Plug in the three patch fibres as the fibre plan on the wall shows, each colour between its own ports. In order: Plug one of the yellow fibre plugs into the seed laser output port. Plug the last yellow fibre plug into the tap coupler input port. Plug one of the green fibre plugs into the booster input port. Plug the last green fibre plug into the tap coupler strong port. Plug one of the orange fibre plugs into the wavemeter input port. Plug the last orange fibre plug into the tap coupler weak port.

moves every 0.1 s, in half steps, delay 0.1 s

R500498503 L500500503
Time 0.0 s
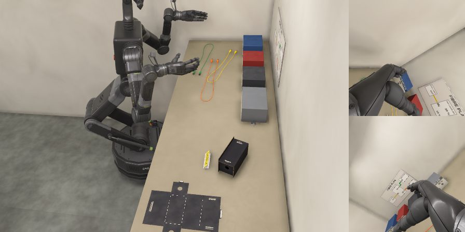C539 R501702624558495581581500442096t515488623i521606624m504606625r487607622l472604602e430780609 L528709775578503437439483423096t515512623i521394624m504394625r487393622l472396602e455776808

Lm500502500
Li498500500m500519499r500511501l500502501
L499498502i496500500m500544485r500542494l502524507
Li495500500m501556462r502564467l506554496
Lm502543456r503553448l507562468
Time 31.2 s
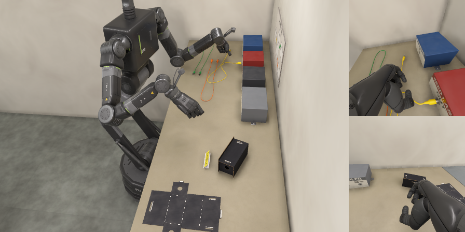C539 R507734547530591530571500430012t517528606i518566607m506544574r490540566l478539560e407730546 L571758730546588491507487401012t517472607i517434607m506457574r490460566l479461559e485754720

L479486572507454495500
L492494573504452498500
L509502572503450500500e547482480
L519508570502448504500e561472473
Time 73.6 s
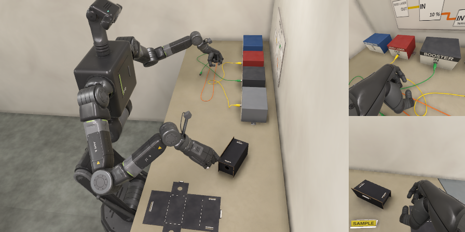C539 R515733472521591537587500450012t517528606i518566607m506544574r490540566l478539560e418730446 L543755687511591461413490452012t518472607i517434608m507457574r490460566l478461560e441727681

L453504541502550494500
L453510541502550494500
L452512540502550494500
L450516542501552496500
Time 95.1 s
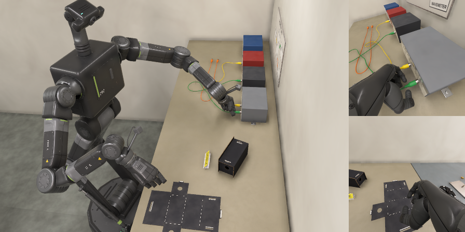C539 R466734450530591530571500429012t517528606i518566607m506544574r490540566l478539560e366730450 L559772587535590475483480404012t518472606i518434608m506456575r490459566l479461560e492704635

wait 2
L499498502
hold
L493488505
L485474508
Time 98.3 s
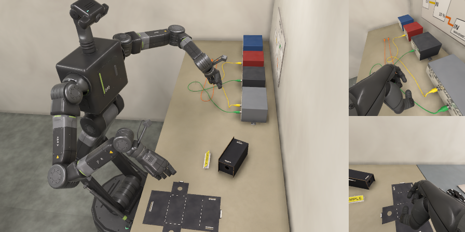C539 R480734466529590532574500433012t517528606i518566607m506544574r490540566l478539560e381730461 L547745620537590477488480403012t518472606i518434608m506456575r490459566l479461560e489691675

B509556530
B510559532
B511560533
B510558532
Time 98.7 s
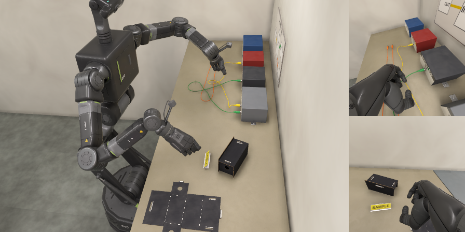C539 R504734497525591534580500441012t517528606i518566607m506544574r490540566l479539560e405730482 L555745657538590480497480402012t518472606i518434608m506456575r490459566l479461560e492691705

B509554529
B509549526
B508541523
B506532518
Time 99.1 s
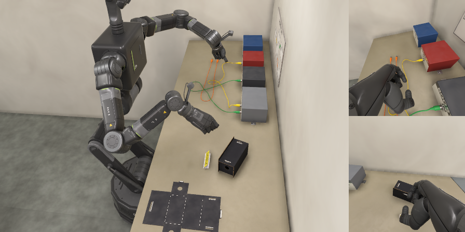C539 R521733523522591535585500447012t517528606i518566607m506544574r490540566l479539560e421730498 L560745686540590483505479402012t518472606i518434608m506456575r490459566l479461560e493691726

B504522512
B502511506
L497496495
hold
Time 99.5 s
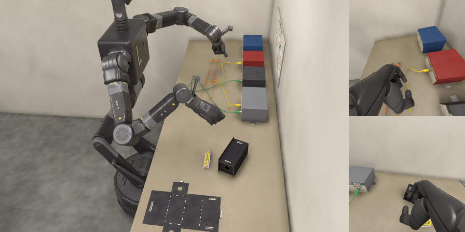C539 R527733534521591536586500449012t517528606i518566607m506544574r490540566l479539560e429730508 L561745698540590484508479403012t518472606i518434608m506456575r490459566l479461560e493691738

hold
hold
hold
hold
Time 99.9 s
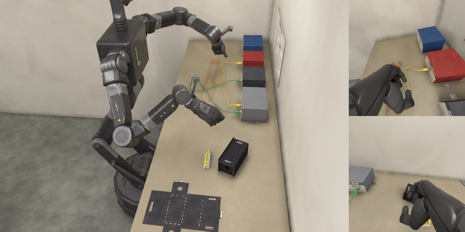C539 R527734533521591537586500449012t517528606i518566607m506544574r490540566l478539560e429730508 L560745697540590484508480402012t518472606i518434608m506456575r490459566l479461560e493691738

hold
hold
L497498500
L494500516
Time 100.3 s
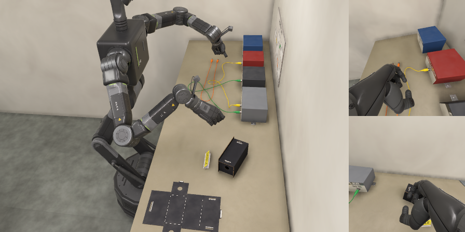C539 R527734533521591536586500449012t517528606i518566607m506544574r490540566l478539560e429730508 L560745697540590484508480402012t518472606i518434608m506456575r490459566l479461560e493691738

L489504533501500498500
L484510552503500497500
L480512568504500495500
L478514577504500495500
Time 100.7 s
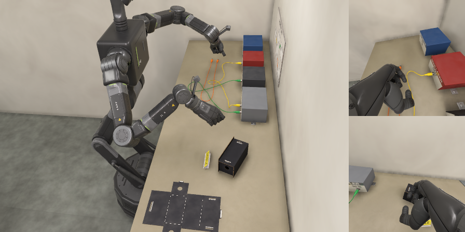C539 R527734533521591537586500450012t517528606i518566607m506544574r490540566l478539560e429730508 L558747706542590486508481402012t518472606i518434608m506456575r490459566l479461560e488691742

L477514581504500495500
L478512577
L480510565504500498500
L486508549
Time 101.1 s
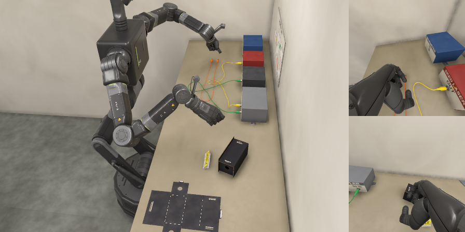C539 R526733533521591536586500449012t517528606i518566607m506544574r490540566l479539560e429730508 L554750723544589488507483402012t518472606i518434608m506456575r490459566l479461560e477688751

L491506535501500498500
L496502517501500498500
hold
hold
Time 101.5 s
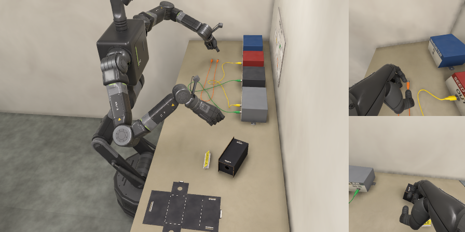C539 R526733533521591536586500449012t517528606i518566607m506544574r490540566l479539560e429730508 L552751729545589489507484401012t518472606i518434608m506456575r490459566l479461560e471687754

hold
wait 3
Le494518500
Le493528499
Le493526499
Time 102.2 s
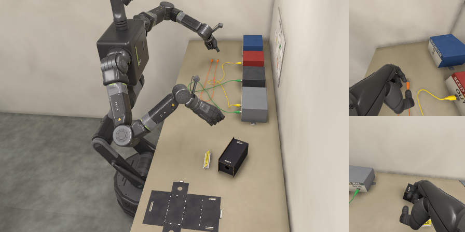C539 R526733533521591536586500449012t517528606i518566607m506544574r490540566l478539560e429730508 L552751729545589489507484401012t518472606i518434608m506456575r490459566l479461560e471688754

Le494526498
Le491530498
Le494532495
Le491536495
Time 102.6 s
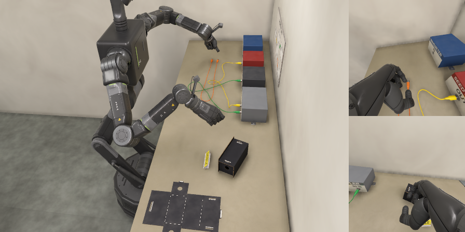C539 R526733533521591536586500449012t517528606i518566607m506544574r490540566l478539560e429730508 L552751729545589489507484401012t518472606i518434608m506456575r490459566l479461560e469694753

Le491540492
Le491546489
Le489552485
Le490558481
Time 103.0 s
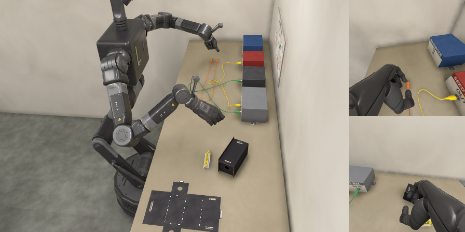C539 R526733533521591536586500449012t517528606i518566607m506544574r490540566l478539560e429730508 L552751729545589489507484401012t518472606i518434608m506456575r490459566l479461560e467703752

Le490562475
Le489568470
Le490570462
Le494572455
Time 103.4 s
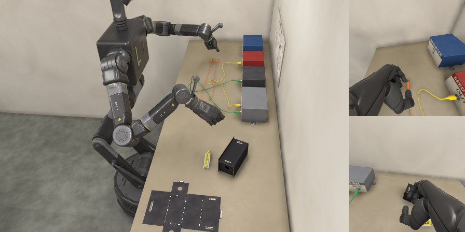C539 R526733533521591536586500449012t517528606i518566607m506544574r490540566l478539560e429730508 L552751729545589489507484401012t518472606i518434608m506456575r490459566l479461560e465716747

Le497572449
Le499570443
Le501564438
Le503558433
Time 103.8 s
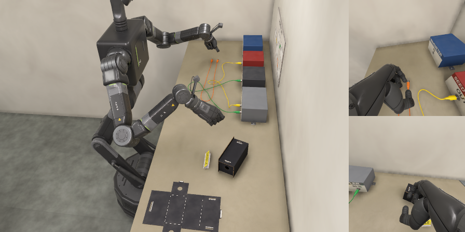C539 R526734533521591536586500449012t517528606i518566607m506544574r490540566l479539560e430730508 L552751729545589489507484401012t518472606i518434608m506456575r490459566l479461560e464732736

Le507554429
Le508550424
Le512544420
Le513536418
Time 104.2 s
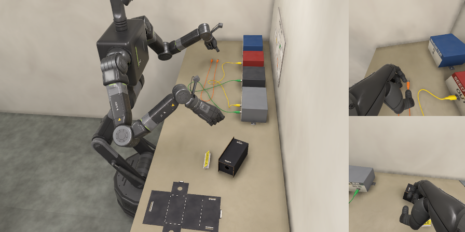C539 R526734533521591536586500449012t517528606i518566607m506544574r490540566l479539560e429730508 L552751729545589489507484401012t518472606i518434608m506456575r490459566l479461560e465744721

Le516530421
hold
L498500499500498500500e504506480
L499498502
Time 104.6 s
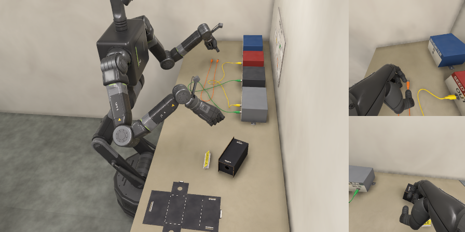C539 R526734533521591537586500449012t517528606i518566607m506544574r490540566l478539560e429730508 L552751729545589489507485401012t518472606i518434608m506456575r490459566l479461560e467750706

hold
hold
L499502502502490501500
L499508502503478503500
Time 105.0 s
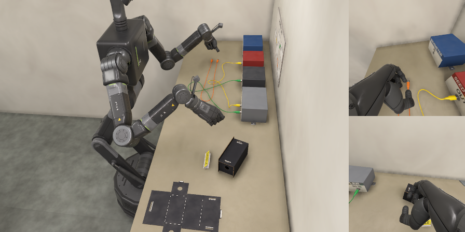C539 R526734533521591536586500449012t517528606i518566607m506544574r490540566l479539560e429730508 L552751729545589490508484402012t518472606i518434608m506456575r490459566l479461560e468750705

L499514502502466504500
L499518502503458503500
L497520503507460498500
L496520505511462491500e504508461
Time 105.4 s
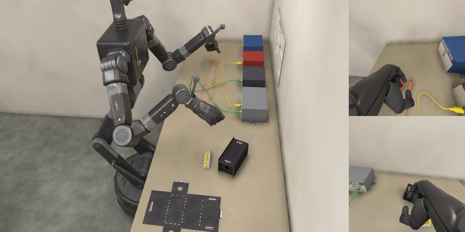C539 R526734533521591536586500449012t517528606i518566607m506544574r490540566l478539560e429730508 L552755730544590504534487407012t518472606i518434608m506456575r490459566l479461560e472750699

L496522505509462489500e508508448
L497522503507458492500
L499520504504452498500
L500522506499448504500
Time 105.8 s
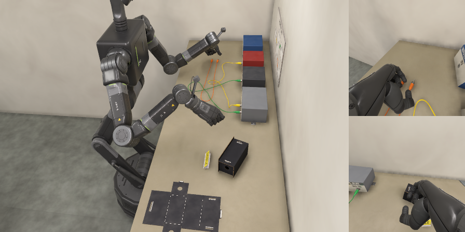C539 R526734533521591536586500449012t517528606i518566607m506544574r490540566l478539560e429730508 L552759731546586520556489418012t518472606i518434608m506456575r490459566l479461560e474750691

L503520505495444509500
L502520507495442512500
L502518507495442514500e577442466
L502516507494446516500e580430463
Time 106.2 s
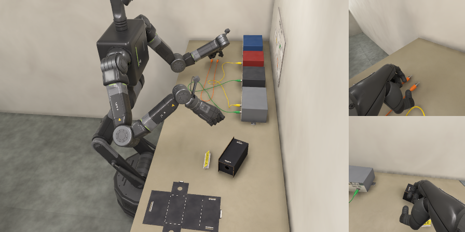C539 R527734533521591536586500449012t517528606i518566607m506544574r490540566l478539560e429730508 L551764733529589535585492448012t518472606i518434608m506456575r490459566l479461560e487743686

L503512503495460512500e561438479
L502508501498474509500e539454495
L499504502499486504500
hold
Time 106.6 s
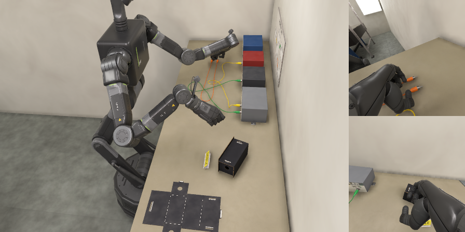C539 R527734533521591537586500449012t517528606i518566607m506544574r490540566l478539560e429730508 L551767734508592538598500478012t518472606i518434608m506456575r490459566l479461560e501729681

hold
hold
L501516508500506500500t500498500i500502500
L504532517498510499500t500498499i500502499m500500499l500500499
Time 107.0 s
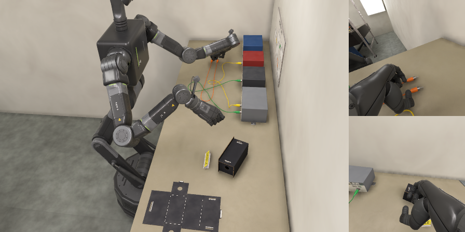C539 R527734533521591536586500449012t517528606i518566607m506544574r490540566l479539560e429730508 L551768734508592538598500479012t518472606i518434608m506456575r490459566l479461560e501730681

L503538518498510499500t500498500i500501500m500500499
L501534514i500502499
L501530511500504500500i500500501m500500501
L502522507t500499499i500502499m499500500
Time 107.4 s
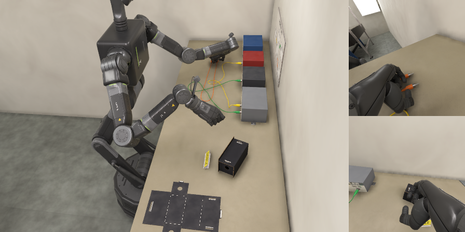C539 R527734533521591536586500449012t517528606i518566607m506544574r490540566l478539560e429730508 L552775737510592537596500474009t518470606i518436607m506456574r490460566l479461559e500730683

L497516503t499500500i500499501m500500501
Lt500500501
Lt500501501i500499501
hold
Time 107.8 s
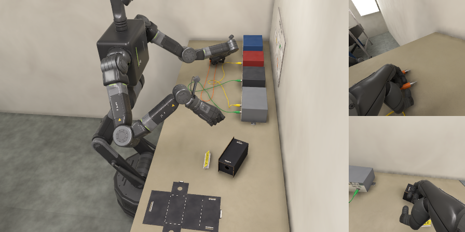C539 R527734533521591537586500449012t517528606i518566607m506544574r490540566l478539560e429730508 L553778738511592538596500472008t517470606i518437607m506457574r490460566l479461559e500730684

hold
L496502502500500500500t500496500i500504500
hold
Li500505500
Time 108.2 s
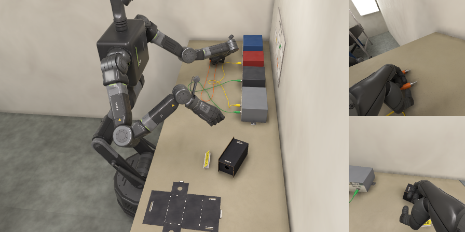C539 R527734533521591537586500449012t517528606i518566607m506544574r490540566l478539560e429730508 L552778738511592538596500473006t518469606i518438607m506457574r490460566l479461559e500731684

Lt500497500i501504500
Lt500499501i501504501
Lt500501500i500501500m500500499
Lt500499498i500502498m500500497r500500497l500499498
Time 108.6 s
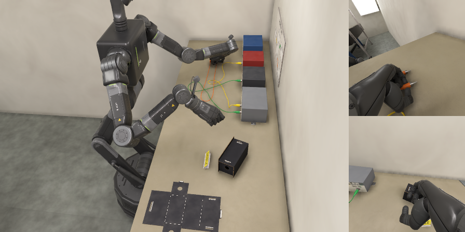C539 R526734533521591537586500449012t517528606i518566607m506544574r490540566l478539560e429730508 L552778738511592538596500473002t518466606i519442608m506457574r490460566l479461559e500731684

Lt500498498l501500497
Lt500496499i500503499m500500497r500500497l501500497
Lm500500497r500500497l501499498
Lm500500497r500500497l500500498
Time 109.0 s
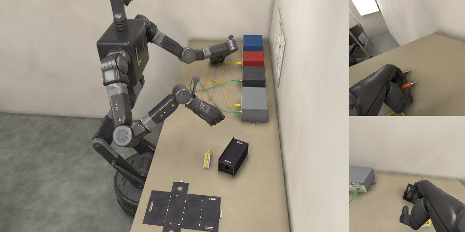C539 R527734533521591537586500449012t517528606i518566607m506544574r490540566l478539560e429730508 L552778738511592538596500473002t518466605i518442607m507456571r490460563l479461556e500731684

hold
Li501503499m500500497r500500497l500500498
L500496500t500493497i501507497m500500497r500499498
L500484500t501489495i502511495
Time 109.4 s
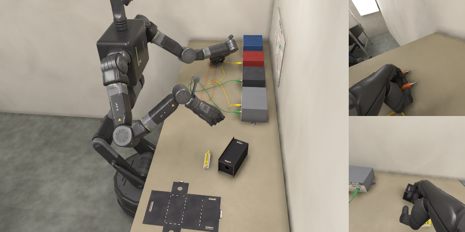C539 R527734533521591537586500449012t517528606i518566607m506544574r490540566l478539560e429730508 L552778738511592538596500472001t518466606i519442607m507456568r490460560l479461554e500731684

L500470500498502499500m500500497r500499498l500499499
L497458500500508497500t501493497i501506497l500499498
L498450496500516497500t501495498i501504498m500499498r500499498
L502444489498526499500m500499498l500499498
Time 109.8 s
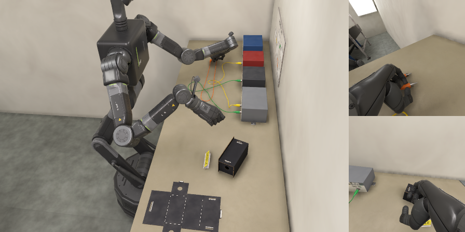C539 R527734533521591536586500449012t517528606i518566607m506544574r490540566l478539560e429730508 L553770738515592536594498466001t518465606i519443608m507456564r490458557l478459552e498733682

L510448477497536497500
L520466459497544497500i501505497m500499499r499499499
L526478449495550496500
L529482446494550498500
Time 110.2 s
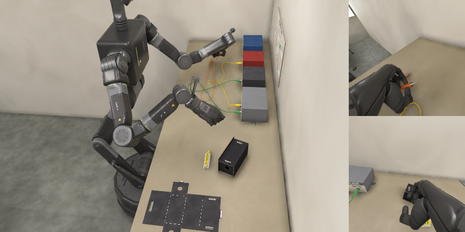C539 R527734533521591536586500449012t517528606i518566607m506544574r490540566l478539560e429730508 L557762729527593527579495439002t518465606i519443608m507455563r490457556l478459551e493738676

L529482446494550498500
L530482447495552496500
L529482448494552495500
L529482448494552495500
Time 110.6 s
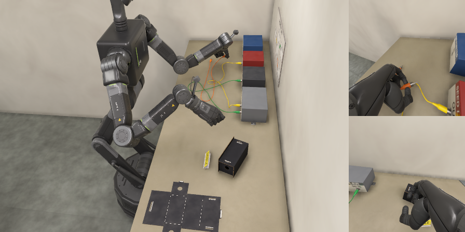C539 R527734533521591537586500449012t517528606i518566607m506544574r490540566l479539560e429730508 L564759718535593513554491416002t518465606i519443607m507455563r490457556l478459551e490741673

L530484447493550496500
L530482447494550498500
L531482450495550496500
L528484453495546496500
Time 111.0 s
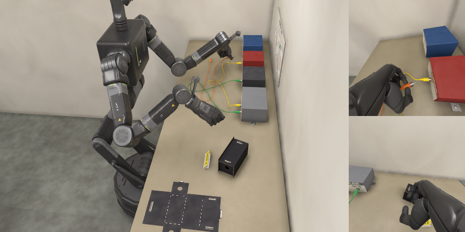C539 R527734533521591537586500449012t517528606i518566607m506544574r490540566l479539560e429730508 L571755706539592495518487403002t518465606i519443607m507455563r490457556l478459551e487743670

L523486462494538498500
L518488470495530496500
L510492485497518497500
L504498495
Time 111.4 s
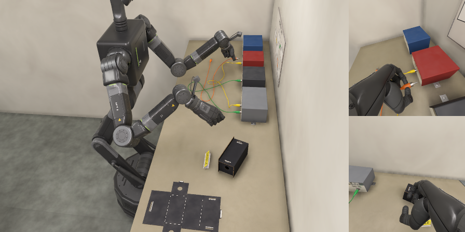C539 R527734533521591537586500449012t517528606i518566607m506544574r490540566l478539560e429730508 L575753697538591482492484402002t518465606i519443607m507455563r490457556l478459551e486743670

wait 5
L497498503
hold
L497498503
hold
L497498503
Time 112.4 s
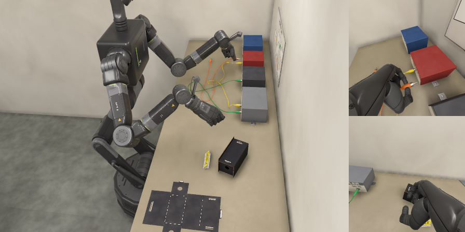C539 R527734533521591537586500449012t517528606i518566607m506544574r490540566l479539560e429730508 L576753697538591481491483402002t518465606i519443607m507455563r490457556l478459551e486743670

B500501501
B501507506
B502520516
B503534526
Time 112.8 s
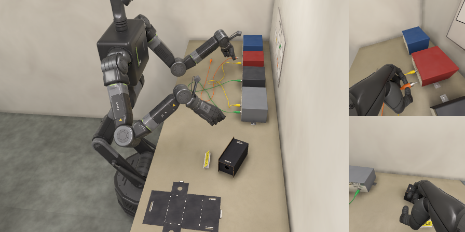C539 R528734535521590537587500451012t517528606i518566607m506544574r490540566l478539560e431730509 L575752700538591482492484402002t518465606i519443607m507455563r490457556l478459551e486743671

B504546536
B505554542
B505558546
B505557545
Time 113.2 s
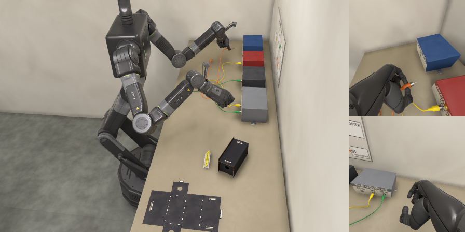C539 R543733570517591539592500461012t517528606i518566607m506544574r490540566l478539560e448730529 L571753739540591486504483402002t518465606i519443607m507455563r490457556l478459551e486743696

B505554543
B504546537
B503535528
B502523518
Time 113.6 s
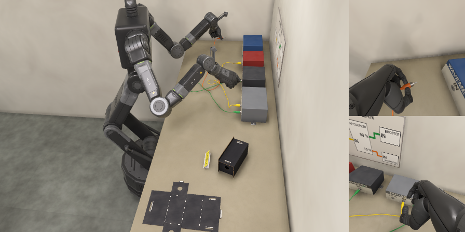C539 R554733607512591540596500472012t517528606i518566607m506544574r490540566l479539560e465730555 L561753778541591490515483403002t518465606i519443607m507455563r490457556l478459551e482743726

B501509508
hold
hold
hold
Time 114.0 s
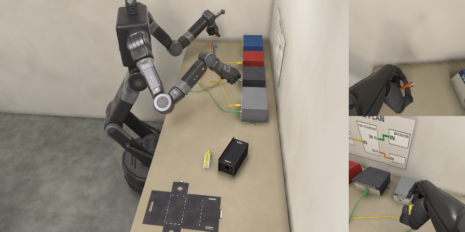C539 R556734611511591541597500474012t517528606i518566607m506544574r490540566l478539560e469730562 L559752783542591492517483403002t518465606i519443607m507455563r490457556l478459551e480743733

hold
hold
hold
hold
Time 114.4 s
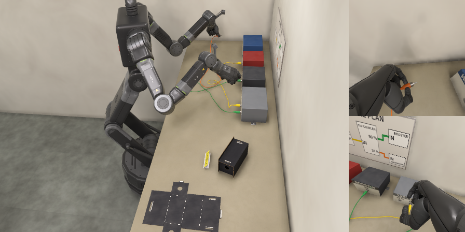C539 R556734613511591541597500475012t517528606i518566607m506544574r490540566l478539560e469730562 L559753784541591492518483403002t518465606i519443607m507455563r490457556l478459551e480743733

hold
L511502491500508500500e497502513
L526508483497518500500e495502527
L539524473496528499500e491502537
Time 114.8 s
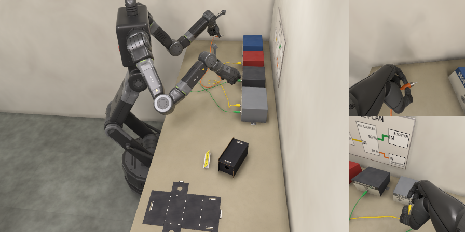C539 R556734612511591541597500475012t517528606i518566607m506544574r490540566l478539560e469730562 L561753782541591490514483402002t518465606i519443607m507455563r490457556l478459551e480743734

L547538467496534499500e490502542
L547552467497530500500t501493497e490500545
L546558471497524500500t502492496i501507497e494496543
L543548479497518500500t502491495i501508496e505488534
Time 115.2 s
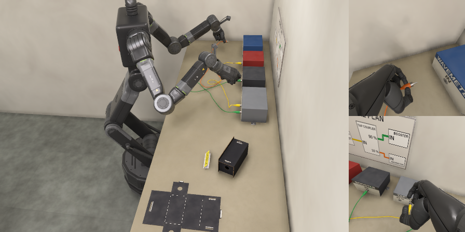C539 R556734612511591541597500475012t517528606i518566607m506544574r490540566l478539560e469730562 L571763775537591479492481402002t518465606i519443607m507455563r490457556l478459551e479743743

L543532484497512497500t502489494i502509495e515480526
L545520488498508499500t501488493i502510494e524472521
L548514491t501487493i502512493e532466518
L542510494498502499500e531468516
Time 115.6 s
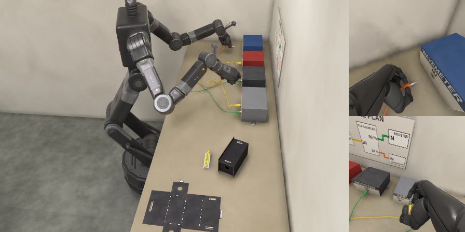C539 R556734612511591541597500475012t517528606i518566607m506544574r490540566l478539560e469730562 L581770771535590475484480403001t519465605i519443607m507455563r490457556l478459551e482739749

L531506495t501487493i501513493e524472513
L517502499e513484509
Lt502488494i497512494e505494504
Lt503492496i497508496r500499499l500499500
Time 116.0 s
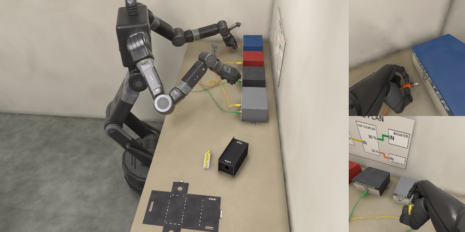C539 R556734612511591541597500475012t517528606i518566607m506544574r490540566l478539560e469730562 L587772770535590474484479404000t517465606i524444608m507455563r490457556l478459551e487733752

Lt503494497i495506497
hold
Li498506497
Li500505497
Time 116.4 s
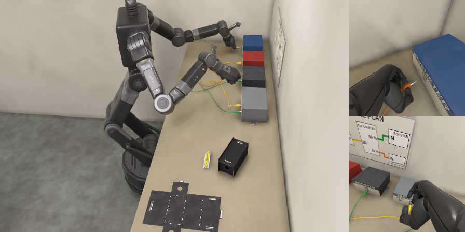C539 R556734612511591541597500475012t517528606i518566607m506544574r490540566l478539560e469730562 L587772770535590474484479404002t520466606i518444608m507455563r490457556l478458551e487733752

hold
hold
hold
hold
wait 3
